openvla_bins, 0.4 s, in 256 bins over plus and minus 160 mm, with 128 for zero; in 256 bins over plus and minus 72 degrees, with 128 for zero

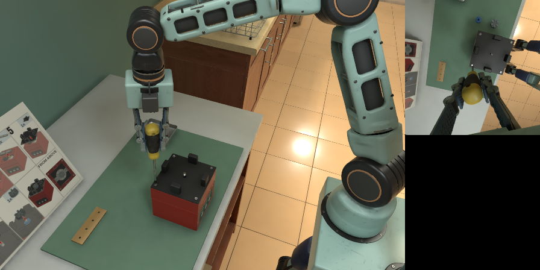R -118 16 796, -6 74 67, 99 -5 14, 31. Base. Camera 855, 5 -74 -67

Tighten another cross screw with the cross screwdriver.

128 132 133 125 171 166 0 128 128 128
